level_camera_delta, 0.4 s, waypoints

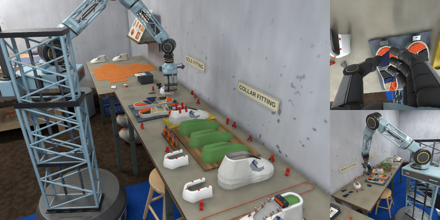R 14 606 1583, 0 100 0, 16 0 -99, 21, tips 0 -22 175, 30 20 177, 0 22 178, -30 19 177. Base. Camera 717, -1 44 90, 100 3 0

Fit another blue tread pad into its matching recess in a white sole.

R483508438499582501485t500503499i500499500m500496499r500500500 B500500500
